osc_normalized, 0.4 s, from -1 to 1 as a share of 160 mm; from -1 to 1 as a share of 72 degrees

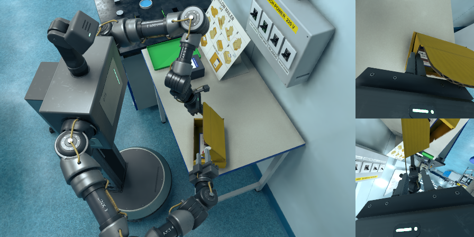R 494 -154 1106, -6 96 -29, -73 -24 -64, 33. L 495 91 1038, 51 2 -86, 8 -100 3, 2. Base. Camera 484 -594 2121, -9 51 -86, 99 9 -5

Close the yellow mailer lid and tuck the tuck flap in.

[0.037, 0.101, 0.042, 0.187, 0.136, -0.045, 0.40, 0.000, 0.000, 0.000, 0.000, 0.000, 0.000, 1.00, 0.000, 0.000, 0.000]
